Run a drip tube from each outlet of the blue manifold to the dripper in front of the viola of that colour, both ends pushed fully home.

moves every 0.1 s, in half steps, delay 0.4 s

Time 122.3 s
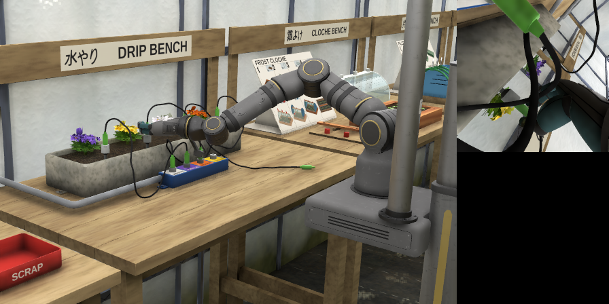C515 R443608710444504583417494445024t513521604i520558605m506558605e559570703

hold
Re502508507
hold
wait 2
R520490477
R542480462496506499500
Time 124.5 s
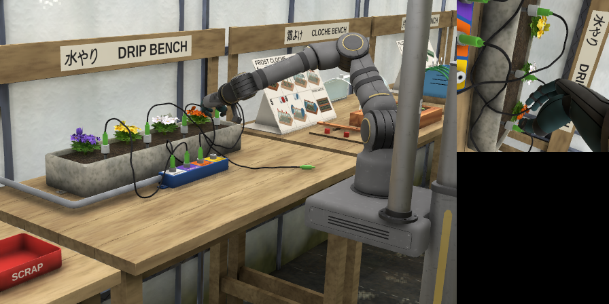C515 R496604740521565573407491536024t513521604i520558605m505558605e588552706

R622516574466558527500e577512509
R630518564473560532500e587508499
R636518557479560537500e597508489
R637518552482560539500e597510482
R632518549482558539500e593514478
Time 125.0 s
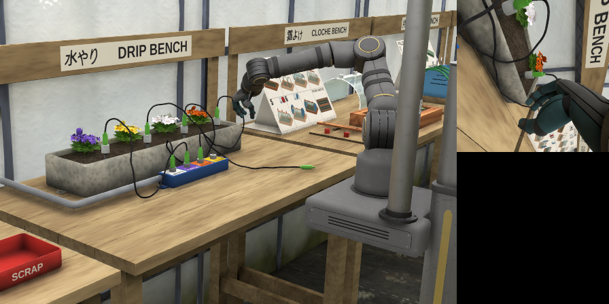C515 R518608757535586539431495572024t513521604i520558605m505558605e598554709

R618516543484552533500e580518478
R600516537488542529500
R563510523492526517500
R528504509497512508500
R503500502
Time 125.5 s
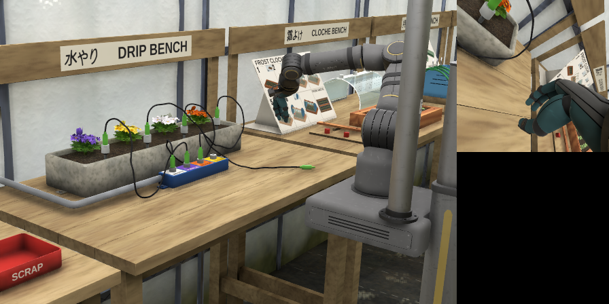C515 R551613770515599506477498597024t513521604i520558605m505558605e623557706

hold
hold
hold
hold
R497500500
